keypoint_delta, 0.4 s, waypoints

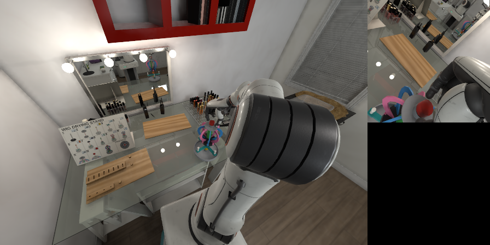R 179 530 563, 2 100 2, -60 0 80, 27, tips 21 33 176, 22 101 178, 9 61 105, -14 57 94, -30 55 85. Base. Camera 872, 0 69 72, 100 0 0

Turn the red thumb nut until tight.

R503501502513500526485501468t500501501i499498500m500500500r500500500l500500500 B500499500
